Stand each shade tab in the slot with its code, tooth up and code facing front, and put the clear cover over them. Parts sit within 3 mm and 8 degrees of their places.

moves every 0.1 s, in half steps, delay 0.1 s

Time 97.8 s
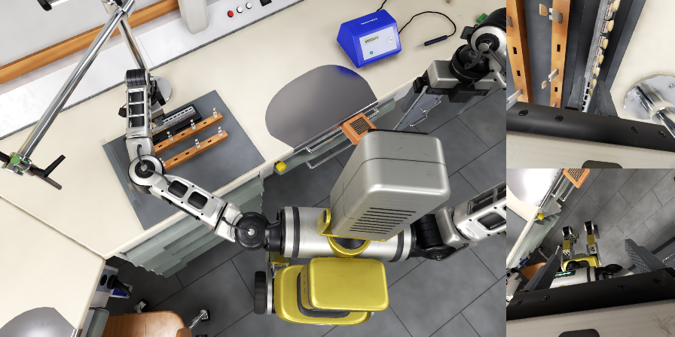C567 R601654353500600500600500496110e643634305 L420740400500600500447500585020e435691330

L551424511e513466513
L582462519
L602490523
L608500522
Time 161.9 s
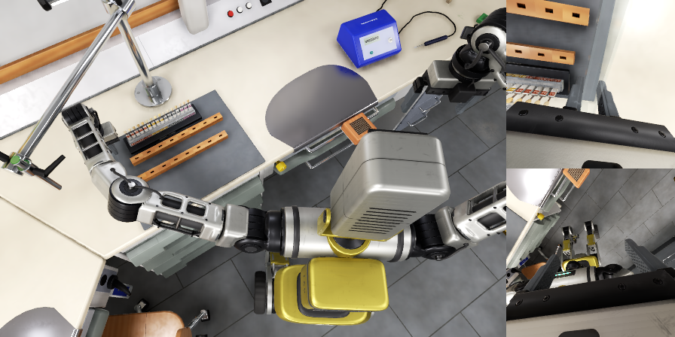C567 R601654353500600500600500496110e643634305 L388734365499600500409499458023e431675307

L592452500500574498500
L594462518500578498500
L589480546498578500500
L579494569498578500500
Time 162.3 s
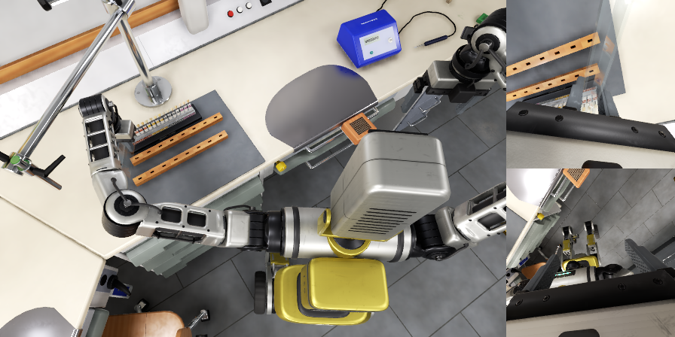C567 R601654352500600500600500496110e643634305 L406723365500600501400500507023e432669297

L566502586498578498500e515490573
L555500593500576498500e526482586
L547500600502570498500e535482593
L545500602502562498500
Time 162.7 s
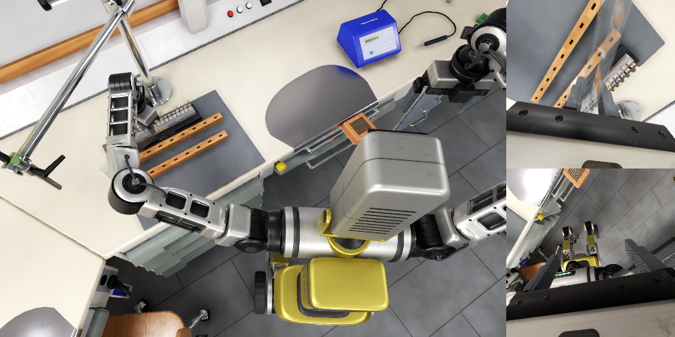C567 R601654353500600500600500496110e643634305 L421722382499600499420500560023e436666312

L543502600502546500500
L543502593502530500500
L537502571502514500500
L526502548
